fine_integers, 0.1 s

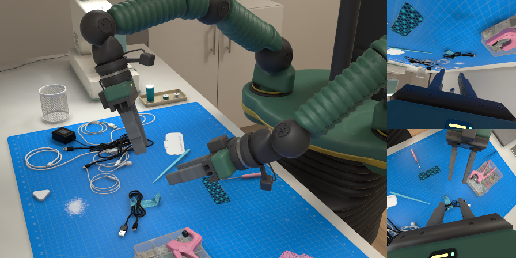R 610 -141 159, -7 37 -93, 69 69 23, 40. L 584 -49 116, 35 -79 -50, 93 34 12, 40. Camera 1166 574 675, -63 -62 -47, -71 71 0
60974,-14082,15935,-10575,-27013,-4811,4022,58450,-4887,11595,12965,17230,-6006,4034

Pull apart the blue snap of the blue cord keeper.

done
